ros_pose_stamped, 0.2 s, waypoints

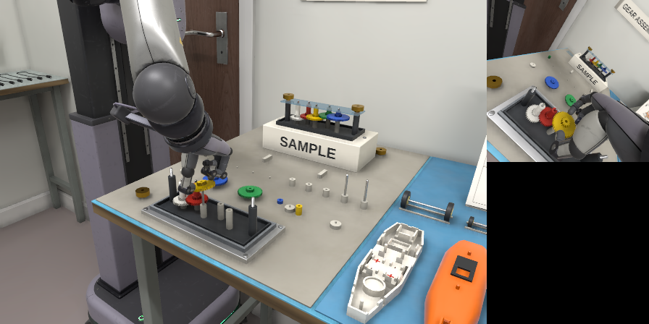R 447 -258 64, -15 0 -99, -1 100 0, 21, tips 14 16 91, 14 61 92, 5 37 54, -9 36 47. Base. Camera 822 -649 342, -55 73 -40, 80 60 0
pose: {position: {x: 0.4474, y: -0.2583, z: 0.0640}, orientation: {x: 0.003, y: -0.997, z: 0.001, w: 0.075}}
gripper: {position: 0.0207}
thumb: {thumb_x: 0.0137, thumb_y: 0.0158, thumb_z: 0.0911}
index: {index_x: 0.0137, index_y: 0.0610, index_z: 0.0917}
middle: {middle_x: 0.0054, middle_y: 0.0373, middle_z: 0.0536}
ring: {ring_x: -0.0086, ring_y: 0.0355, ring_z: 0.0474}
base: {forward: 0.0000, left: 0.0000, turn_left: 0.000}

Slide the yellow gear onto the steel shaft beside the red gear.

pose: {position: {x: 0.4478, y: -0.2581, z: 0.0619}, orientation: {x: 0.003, y: -0.997, z: 0.001, w: 0.075}}
gripper: {position: 0.0055}
thumb: {thumb_x: 0.0137, thumb_y: 0.0228, thumb_z: 0.0888}
index: {index_x: 0.0147, index_y: 0.0537, index_z: 0.0892}
ring: {ring_x: -0.0085, ring_y: 0.0355, ring_z: 0.0473}
base: {forward: -0.0002, left: 0.0000, turn_left: 0.000}
